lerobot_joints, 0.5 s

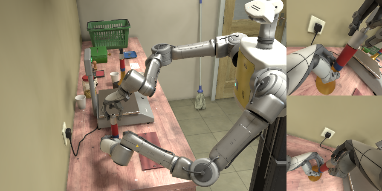R joints 80 24 -76 90 46 -92 97, 717 31 221, -1 -4 -100, 96 -27 0, 37, tips 14 25 134, 26 77 135, 7 79 135, -11 46 64. L joints 37 24 -29 78 84 -43 24, 724 29 89, -20 -87 -45, -97 23 0, 23, tips 14 -25 134, 25 -63 135, 6 -66 135, -11 -65 131. Torso joints 872. Base. Camera 526 1115 941, 4 -87 -49, -100 -2 -4
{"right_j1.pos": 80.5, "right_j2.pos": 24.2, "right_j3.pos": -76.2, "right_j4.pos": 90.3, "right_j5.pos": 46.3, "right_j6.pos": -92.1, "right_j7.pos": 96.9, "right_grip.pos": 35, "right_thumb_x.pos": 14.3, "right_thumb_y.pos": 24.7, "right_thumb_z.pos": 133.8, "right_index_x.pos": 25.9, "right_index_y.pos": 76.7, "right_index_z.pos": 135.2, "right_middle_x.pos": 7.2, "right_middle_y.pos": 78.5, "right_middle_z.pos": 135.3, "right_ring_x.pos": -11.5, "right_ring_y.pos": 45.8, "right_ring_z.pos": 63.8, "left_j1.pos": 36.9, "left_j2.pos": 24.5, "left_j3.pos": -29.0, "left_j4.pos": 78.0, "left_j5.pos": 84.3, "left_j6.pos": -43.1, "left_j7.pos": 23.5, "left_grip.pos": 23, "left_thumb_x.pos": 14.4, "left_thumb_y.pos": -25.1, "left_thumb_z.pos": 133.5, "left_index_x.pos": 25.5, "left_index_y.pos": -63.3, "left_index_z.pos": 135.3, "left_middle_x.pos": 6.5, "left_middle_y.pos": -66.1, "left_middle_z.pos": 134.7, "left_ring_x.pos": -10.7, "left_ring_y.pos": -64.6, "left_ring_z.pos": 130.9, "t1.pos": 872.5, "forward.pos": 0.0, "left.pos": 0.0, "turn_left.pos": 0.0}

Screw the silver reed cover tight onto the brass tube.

{"right_j1.pos": 79.1, "right_j2.pos": 35.2, "right_j3.pos": -75.2, "right_j4.pos": 93.8, "right_j5.pos": 60.7, "right_j6.pos": -57.9, "right_j7.pos": 43.0, "right_grip.pos": 36, "right_thumb_x.pos": 14.1, "right_thumb_y.pos": 23.8, "right_thumb_z.pos": 133.8, "right_index_x.pos": 25.4, "right_index_y.pos": 77.6, "right_index_z.pos": 135.2, "right_middle_x.pos": 6.7, "right_middle_y.pos": 78.1, "right_middle_z.pos": 135.1, "right_ring_x.pos": -10.6, "right_ring_y.pos": 43.4, "right_ring_z.pos": 71.1, "left_j1.pos": 37.0, "left_j2.pos": 24.4, "left_j3.pos": -28.9, "left_j4.pos": 77.7, "left_j5.pos": 84.6, "left_j6.pos": -43.2, "left_j7.pos": 23.3, "left_grip.pos": 8, "left_thumb_x.pos": 4.4, "left_thumb_y.pos": -55.2, "left_thumb_z.pos": 123.6, "left_index_x.pos": 23.2, "left_index_y.pos": -49.5, "left_index_z.pos": 129.5, "left_middle_x.pos": 6.2, "left_middle_y.pos": -56.5, "left_middle_z.pos": 130.8, "left_ring_x.pos": -11.0, "left_ring_y.pos": -61.6, "left_ring_z.pos": 130.6, "t1.pos": 872.7, "forward.pos": 0.0, "left.pos": 0.1, "turn_left.pos": 0.0}
